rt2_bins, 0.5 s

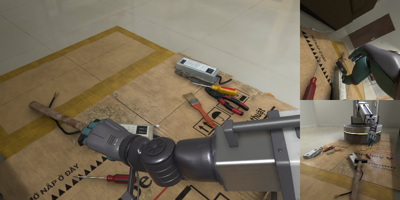R 664 260 157, 52 -22 -83, 82 39 41, 55, tips 15 12 122, 21 83 123, 4 83 123, -12 83 120, -28 84 106. Camera 325 434 655, 51 -53 -68, -72 -69 0

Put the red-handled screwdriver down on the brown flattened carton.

0 116 125 121 169 158 86 103 128 128 128 128 128 128 128 128 128 128 128 128 128 128 128
